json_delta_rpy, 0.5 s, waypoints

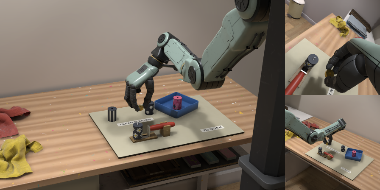R 668 57 121, 1 0 -100, -1 100 0, 17, tips 20 35 148, 31 71 150, 8 70 150, -13 49 71. Base. Camera -832 725 933, 83 -37 -42, -40 -92 2

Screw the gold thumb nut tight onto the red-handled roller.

{"arm": {"position": {"x": -51.7, "y": 27.6, "z": 17.7}, "rotation": {"roll": 0.2, "pitch": 0.4, "yaw": 21.1}, "grip": 0.01, "thumb": {"thumb_x": 1.0, "thumb_y": 11.5, "thumb_z": -2.9}, "index": {"index_x": -1.4, "index_y": -6.7, "index_z": -2.3}, "middle": {"middle_x": -0.4, "middle_y": -6.4, "middle_z": -2.6}, "ring": {"ring_x": 0.0, "ring_y": 1.1, "ring_z": -3.5}}, "base": {"forward": 0.1, "left": 0.0, "turn_left": 0.0}}
